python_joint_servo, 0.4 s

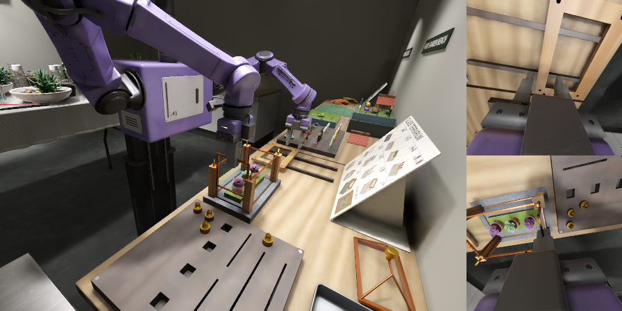R joints 145 30 42 115 -29 -75 75, 433 -136 136, 0 0 -100, 2 -100 0, 2. L joints 136 61 34 111 -51 -83 -28, 468 324 56, 0 0 -100, -100 -2 0, 44. Torso joints 747. Base. Camera 689 -560 392, -47 77 -43, 84 54 7
right.servo_j([2.525, 0.530, 0.730, 2.012, -0.510, -1.317, 1.311])
right.gripper.move(0.002)
left.servo_j([2.371, 1.058, 0.588, 1.931, -0.886, -1.451, -0.492])
left.gripper.move(0.044)
torso.move(0.747)
base.move(0.000, 0.000, 0.000)

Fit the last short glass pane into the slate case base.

right.servo_j([2.443, 0.509, 0.692, 2.040, -0.640, -1.186, 1.313])
right.gripper.move(0.000)
left.servo_j([2.370, 1.058, 0.588, 1.932, -0.888, -1.449, -0.493])
